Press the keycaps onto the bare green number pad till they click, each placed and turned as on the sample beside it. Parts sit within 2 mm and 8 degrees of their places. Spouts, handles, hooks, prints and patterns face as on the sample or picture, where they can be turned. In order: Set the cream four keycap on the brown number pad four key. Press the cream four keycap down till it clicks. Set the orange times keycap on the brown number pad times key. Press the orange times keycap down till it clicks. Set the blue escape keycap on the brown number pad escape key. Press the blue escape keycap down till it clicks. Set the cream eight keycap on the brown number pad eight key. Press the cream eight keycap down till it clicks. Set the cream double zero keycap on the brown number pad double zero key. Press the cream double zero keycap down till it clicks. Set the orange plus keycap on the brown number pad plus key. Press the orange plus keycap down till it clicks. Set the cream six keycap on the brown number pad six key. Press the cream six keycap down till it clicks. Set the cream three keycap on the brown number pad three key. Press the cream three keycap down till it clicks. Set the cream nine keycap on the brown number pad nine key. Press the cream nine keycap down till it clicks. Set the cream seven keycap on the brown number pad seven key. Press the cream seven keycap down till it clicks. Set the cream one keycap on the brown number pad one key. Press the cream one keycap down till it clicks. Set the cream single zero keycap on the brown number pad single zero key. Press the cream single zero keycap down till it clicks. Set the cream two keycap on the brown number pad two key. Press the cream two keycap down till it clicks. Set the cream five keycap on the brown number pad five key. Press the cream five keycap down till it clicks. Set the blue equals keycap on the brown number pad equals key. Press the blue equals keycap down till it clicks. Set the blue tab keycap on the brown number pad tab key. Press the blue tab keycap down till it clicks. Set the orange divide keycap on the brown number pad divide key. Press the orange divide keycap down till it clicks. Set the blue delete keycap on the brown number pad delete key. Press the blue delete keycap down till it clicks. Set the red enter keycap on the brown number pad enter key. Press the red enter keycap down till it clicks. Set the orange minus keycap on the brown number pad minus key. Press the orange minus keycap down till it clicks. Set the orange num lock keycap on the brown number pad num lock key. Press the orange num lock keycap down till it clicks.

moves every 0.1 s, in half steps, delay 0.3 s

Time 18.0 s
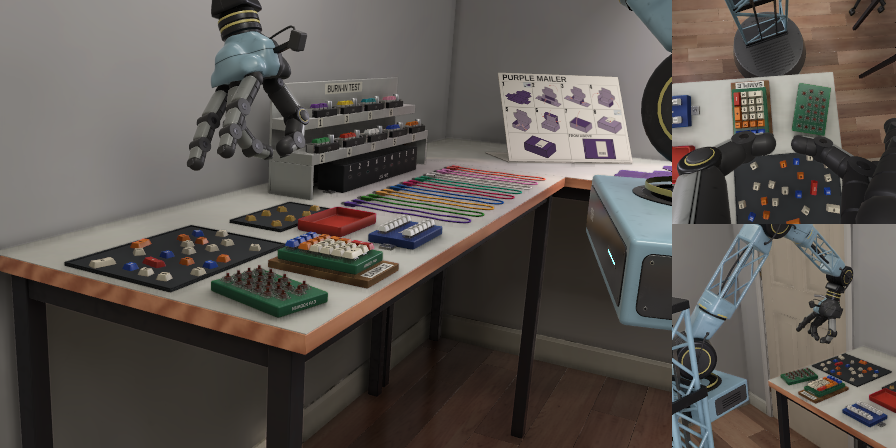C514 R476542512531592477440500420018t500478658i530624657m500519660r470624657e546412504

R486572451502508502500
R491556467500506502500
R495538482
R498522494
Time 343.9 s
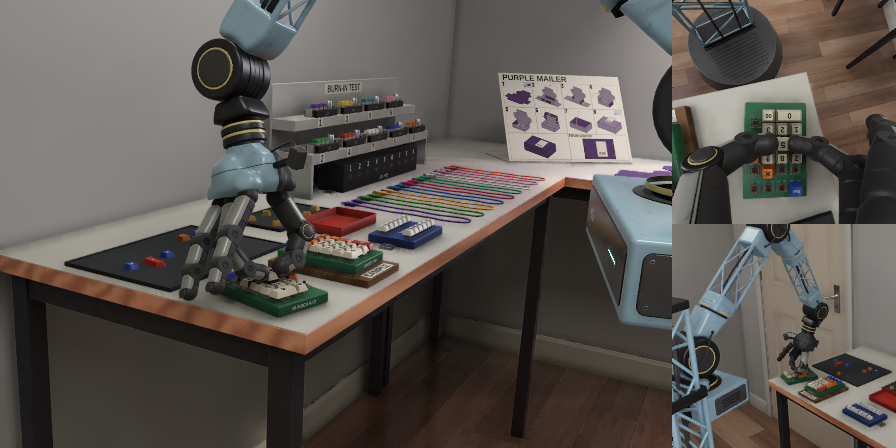C514 R478575484523593470429495430010t500481658i530611668m500515660r470610668e530418493

hold
hold
hold
hold
hold
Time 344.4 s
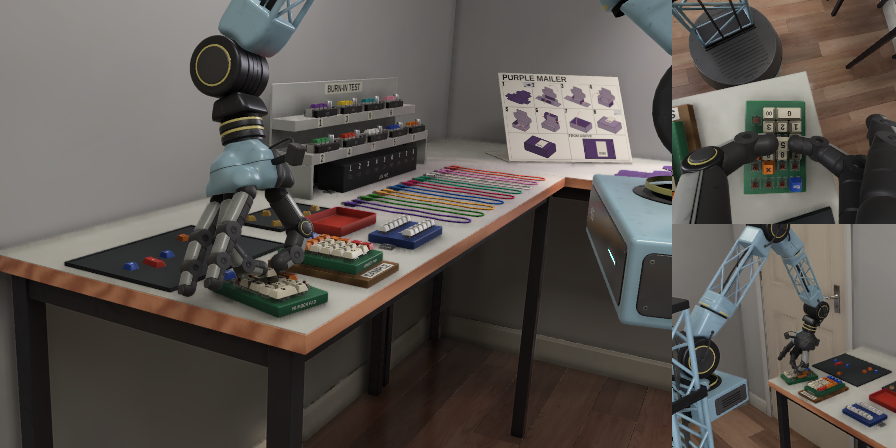C514 R478574485524592470429495430010t500481658i530611668m500515660r470610668e529418493

R502506498504498498500
R502512496506496496500
R502514496
R500510500
R502506502
R500504500
hold
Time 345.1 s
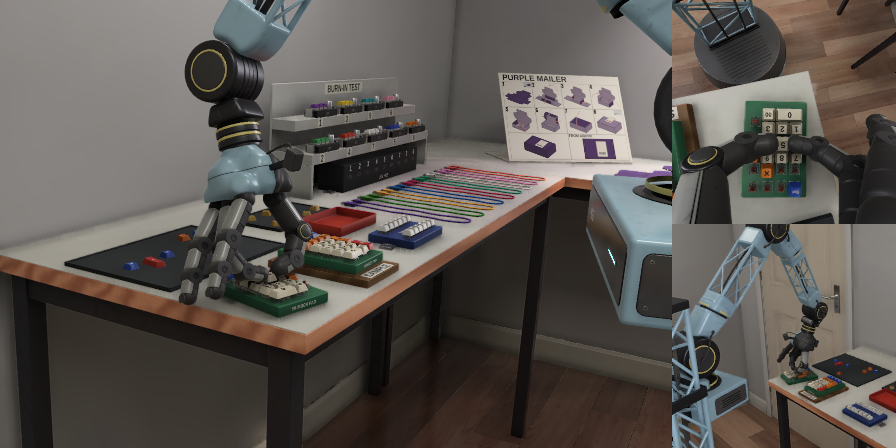C514 R478576484526593473430499428010t500481658i530611668m500515660r470610668e527419492

hold
hold
hold
hold
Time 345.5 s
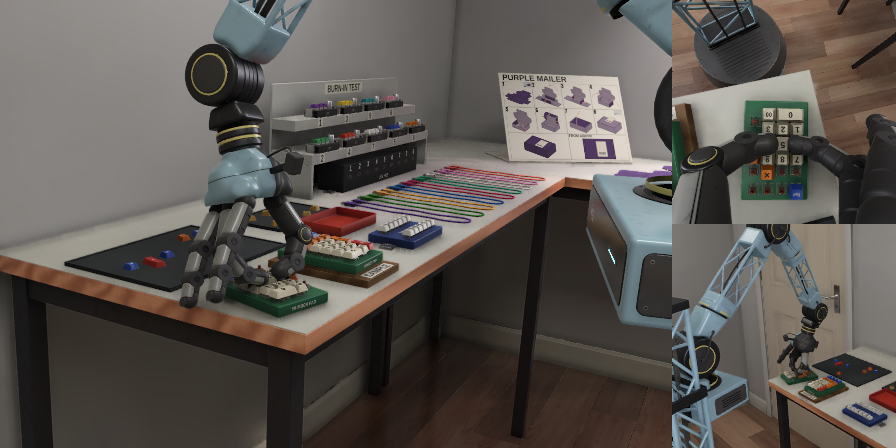C514 R478577484526593473430499428010t500481658i530611668m500515660r470610668e527419492

R500502500
R502502498
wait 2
Rt500502500i500499500
Rm500498499
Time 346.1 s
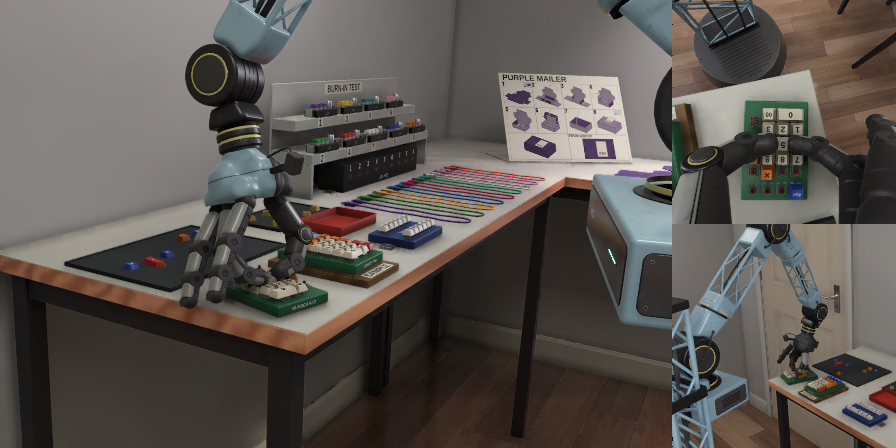C514 R478577484526593473430499428009t500481657i530611668m500514660r470610668e527419492

hold
hold
R500498500
R500494500
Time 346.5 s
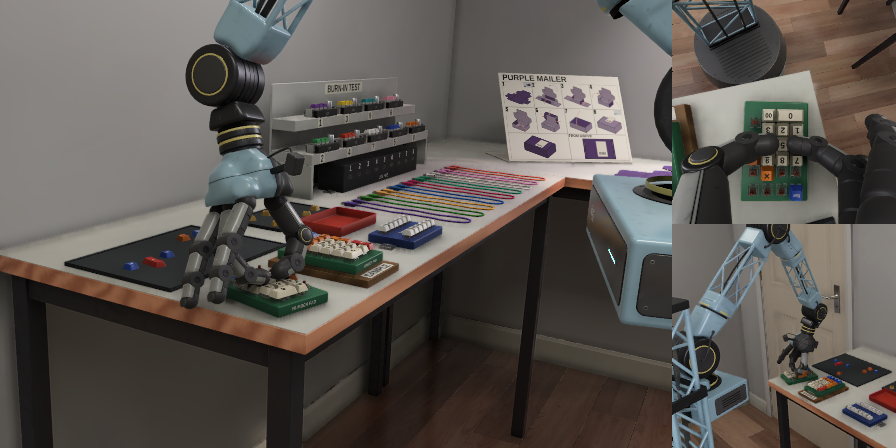C514 R478577484526593473430499428008t500482657i530609668m500513660r470610668e527419492

R498490500
R498488500t500502499
R496490502m500498500
R496494504
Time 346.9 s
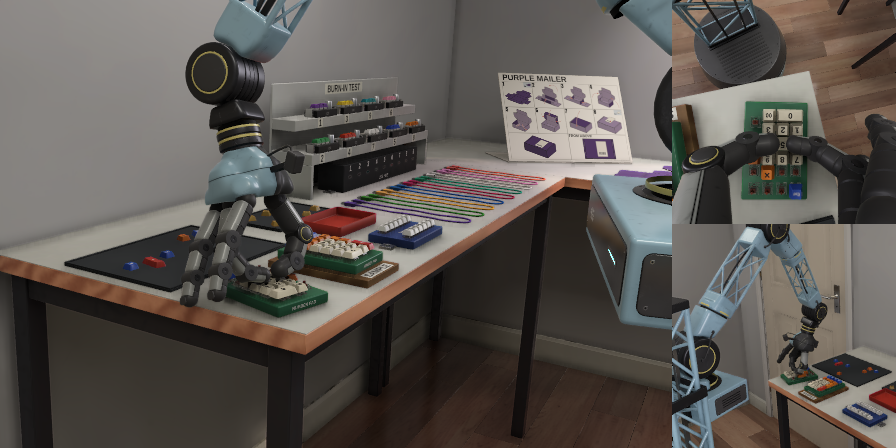C514 R478576484526593473430499428006t500483658i530609668m500512659r470610668e527419492

Rt500501501i500515489m500500501r500515489
Rt500504501m500497501
Rt500504501m500496501
Rt500505500
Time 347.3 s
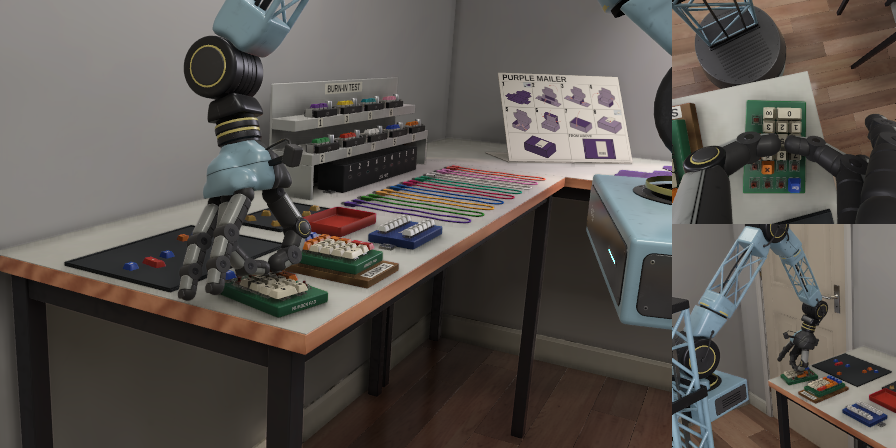C514 R477575485526593473430499428003t500484657i530610668m500510659r470611668e528418491

R502502498502500498500t500505500
R502506496t500501499i500499500m500497498r500499500
R502510496t500501499i500495504m500496498r500497503
R502514498i500493506r500495504
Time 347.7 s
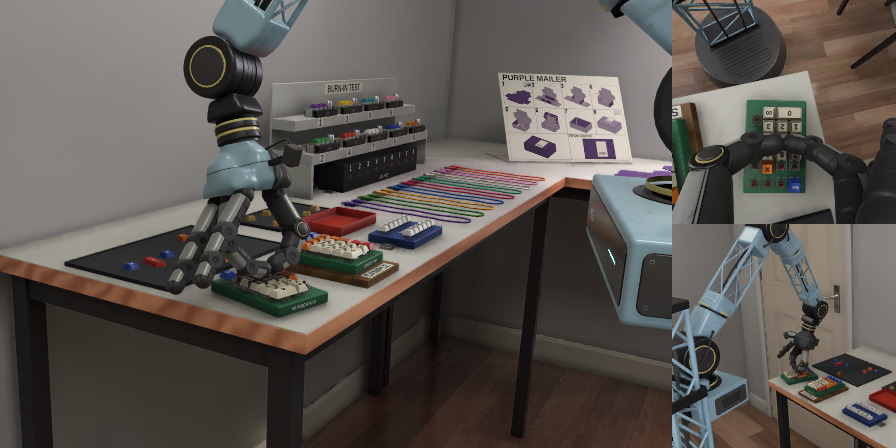C514 R477575485526593473430499429000t500488658i530624657m500508661r470624657e528418491

R500512500t500502499m500496498r500492506
R500512500i500493505r500493505
R500514500t500502499m500495498r500493505
R500518500t500504498i500493505m500492496r500493505
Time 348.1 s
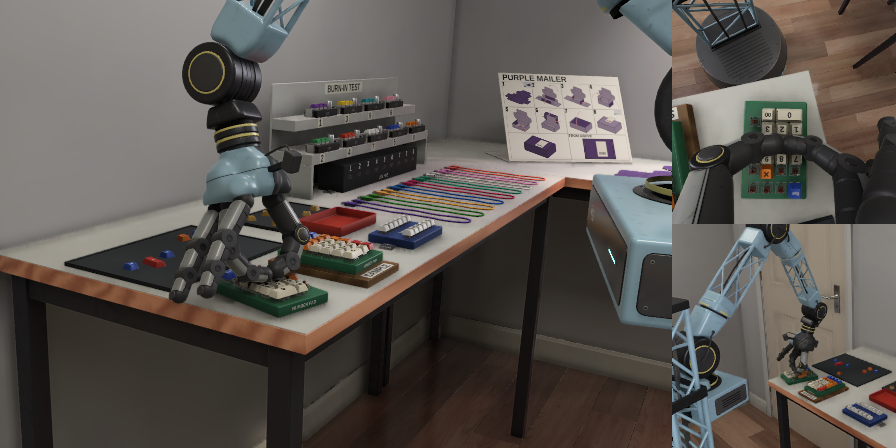C514 R478577484527593474430500429000t500488658i530619662m500507660r470620661e527419491

Ri500492505r500492505
Ri500492505r500492505
Rt500504500i500492505r500492505
Ri500492505r500492505
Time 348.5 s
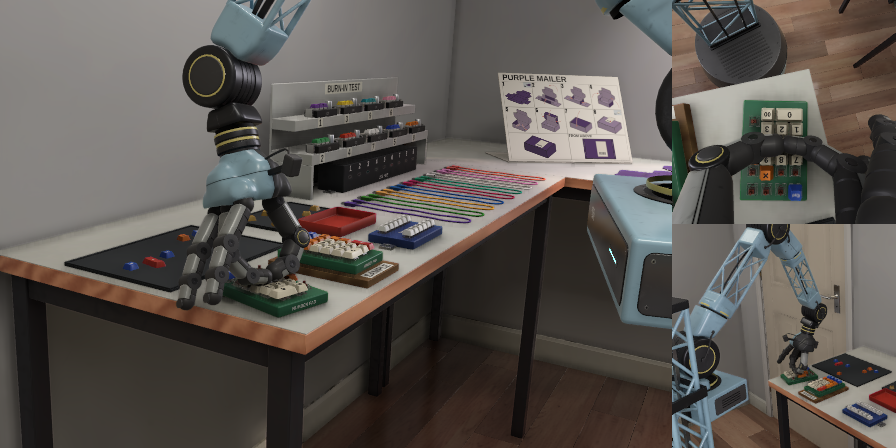C514 R478578484527593474430500429000t500489655i530611667m500507658r470611667e526420491

R500506500t500503500i500494503m500493498r500494503
R498488504t500499501i500505497m500499500r500505497
R493468517500502500500t500493502i500516490m500508501r500516490
R477458548500504500500t500490502i500520486m500512501r500522485
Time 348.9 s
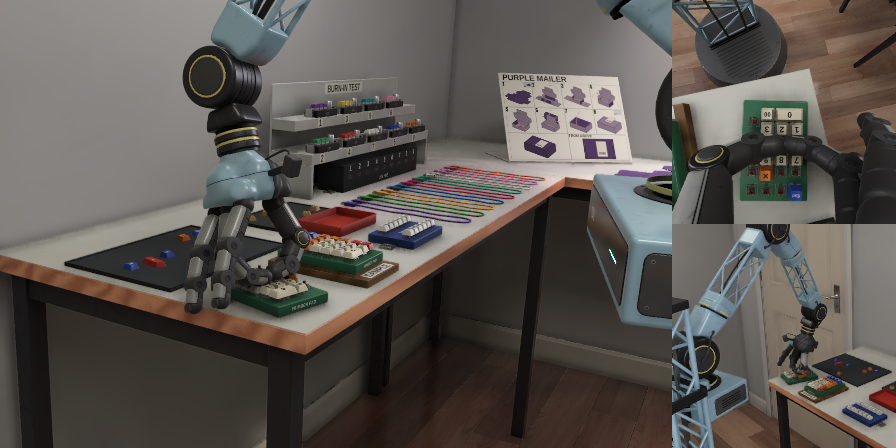C514 R478578484526593474430500429000t500489655i530601674m500507658r470601673e526420491

R464466577500508498500t500492501i500516489r500517487
R453486596500508498500i500511491
R451498600500510498500
R451502600500510500500m500501500
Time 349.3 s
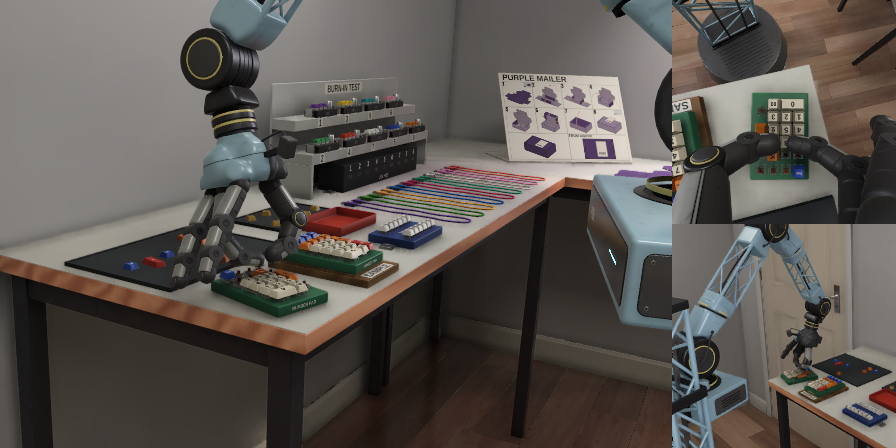C514 R474571493526593473428500431013t500481658i530619661m500517660r470621660e528419493

R451504600500510500500
R451504600502510500500
R453504598502510500500
R453504598502508500500
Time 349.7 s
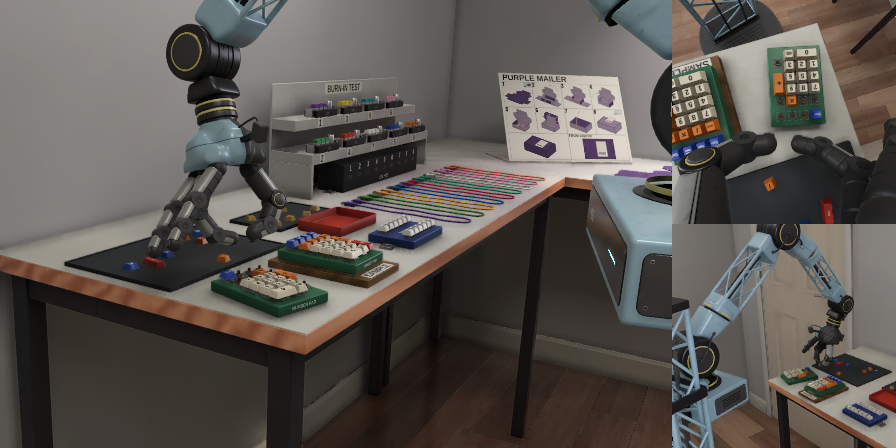C514 R465571510525593472424501435017t500479658i530625657m500519660r470624657e525425500

R453504600500508500500
R451504600500510500500
R451504598502510502500
R451504598502510502500
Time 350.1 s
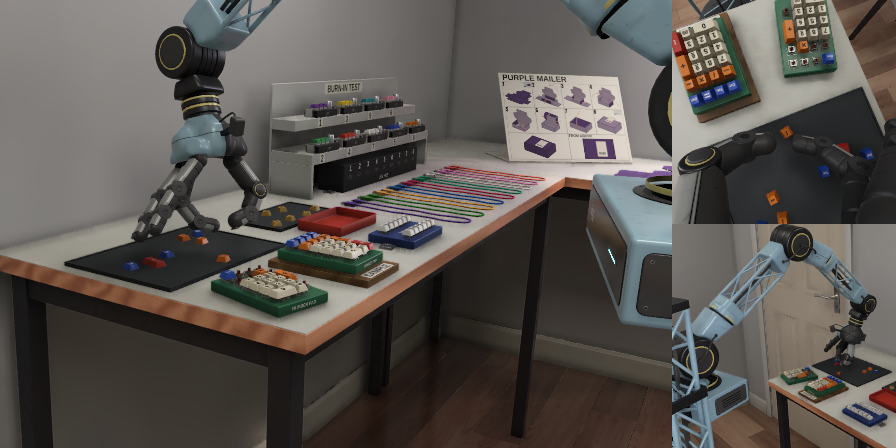C514 R455571531524593471420502440017t500479658i530625656m500519660r470624657e521435509

R455508594502510500500
R462518583500508500500
R470526560500506500500
R482528533
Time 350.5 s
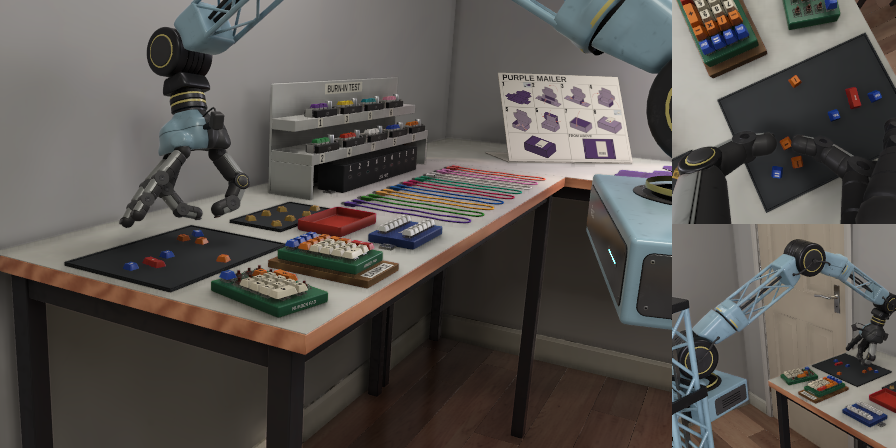C514 R445572551522593469416501446017t500479658i530625656m500519660r470624657e516449519

R493524513
R498514500502500502500
hold
hold
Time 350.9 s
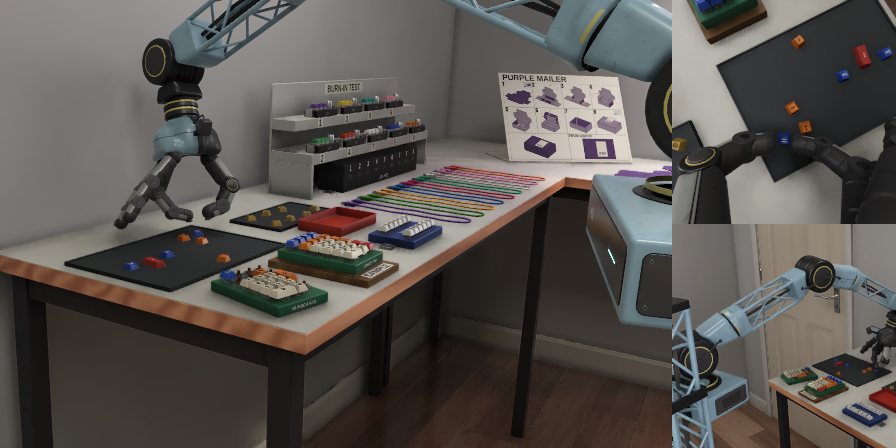C514 R440577562521592468414502449017t500479658i530625656m500519660r470624657e512463526

hold
hold
R502504498
R502512496500502500500
R502522494
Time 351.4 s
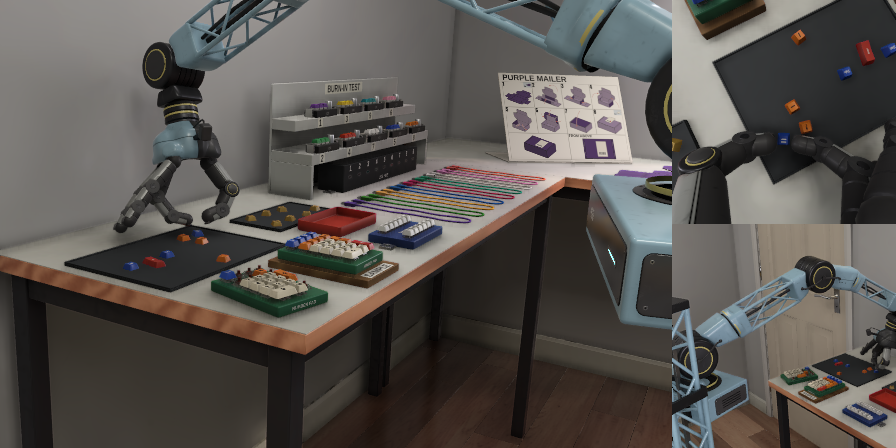C514 R440578562520593469414502449017t500479658i530625656m500519660r470624657e512464526

R500526494
R500520496
R500512500r500498502
Rr500498502
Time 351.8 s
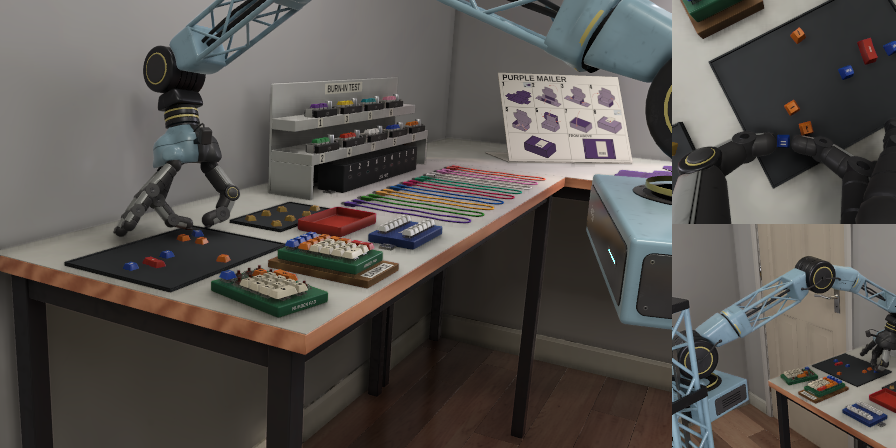C514 R440581561520593468414502450017t500479658i530625656m500519660r470624657e511465526

hold
hold
R502504498r500497503
R502502496
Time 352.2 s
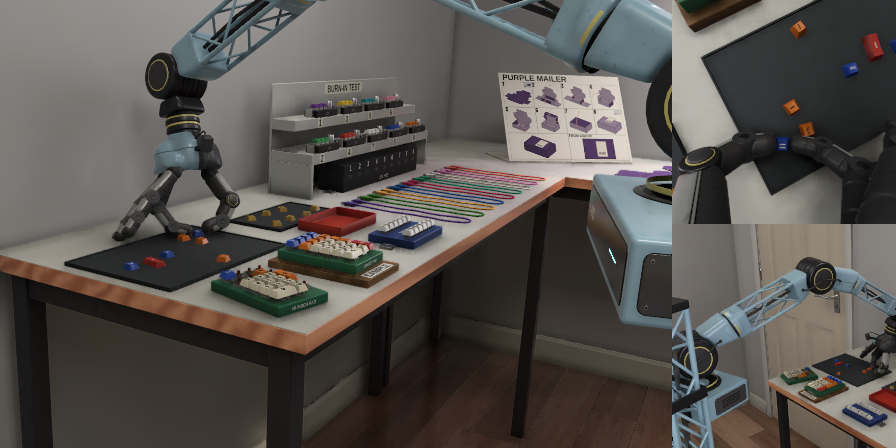C514 R440583561519593468414500450017t500479658i530625656m500519660r470626656e512465526

R502504496
R502506498
Rr500497503
hold
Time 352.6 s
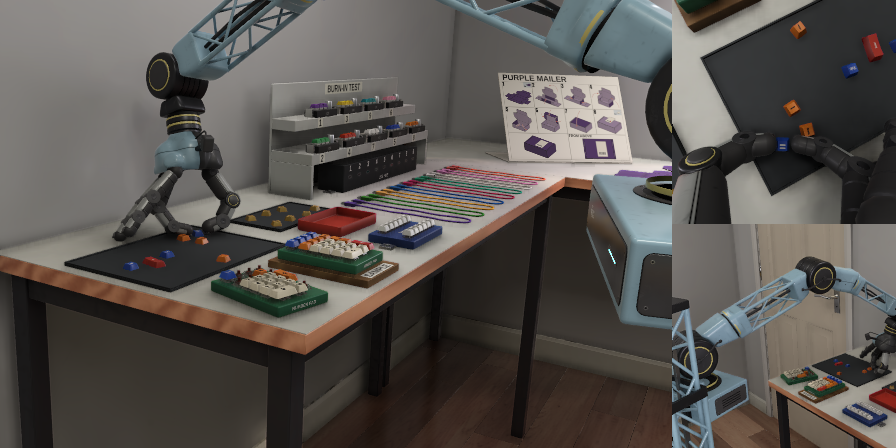C514 R440583561518593468413500450017t500479658i530625656m500519660r470626656e512464526

Rr500496504
Rr500498502
Rt500501500m500499500r500497502
R500506498t500504500m500495500r500499501
hold
Rt500504500m500495500
Rt500499500m500499500
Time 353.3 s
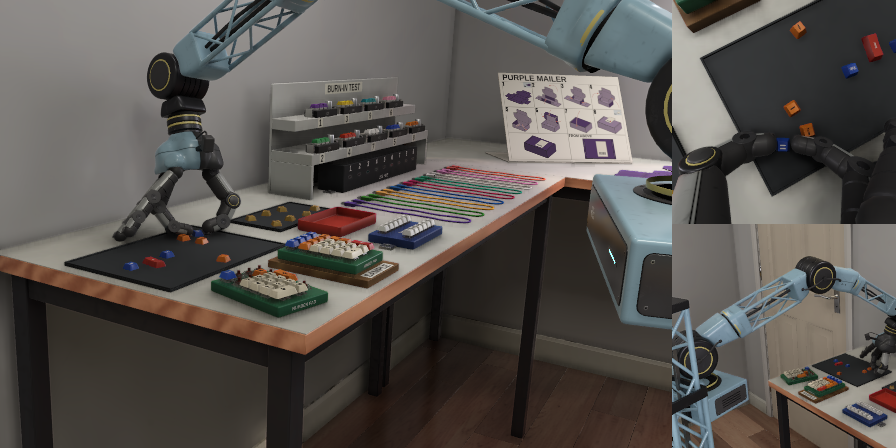C514 R440583561518593468413500450016t500479657i530625656m500519660r470626656e512464526

Rt500500499i500496503m500497499r500496503
Ri500494505r500494505
Rt500501500i500494505r500493506
Ri500495504r500493506
R502512500i500495504
